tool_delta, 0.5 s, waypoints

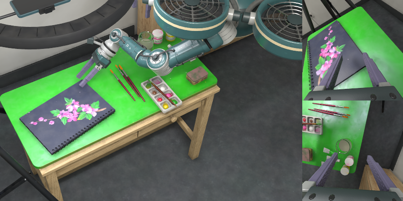R 12 1138 1373, -2 99 -15, -60 10 79, 80. L -218 1285 1111, -65 64 -41, -30 28 91, 55. Camera 1917, 4 78 62, 100 -5 0

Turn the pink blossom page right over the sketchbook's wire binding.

R500500500500500500500 L517509515509501495500
